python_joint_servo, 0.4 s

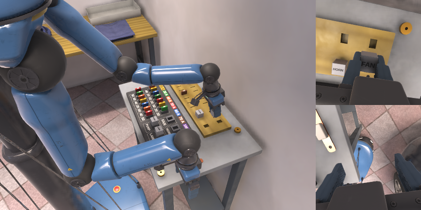R joints 14 -9 117 0 -107 -14, 363 -284 66, 0 0 -100, 0 -100 0, 94. L joints -28 34 61 -5 -84 28, 616 -41 84, 21 0 -98, 0 -100 1, 28. Torso joints 790. Base. Camera 188 -635 806, 20 70 -69, 94 -34 -7
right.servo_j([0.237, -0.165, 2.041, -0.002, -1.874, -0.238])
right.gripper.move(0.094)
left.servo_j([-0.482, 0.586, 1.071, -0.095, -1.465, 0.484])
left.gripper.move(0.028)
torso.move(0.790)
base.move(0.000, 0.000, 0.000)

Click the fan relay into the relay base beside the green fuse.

left.servo_j([-0.500, 0.311, 1.526, -0.098, -1.652, 0.483])
left.gripper.move(0.000)
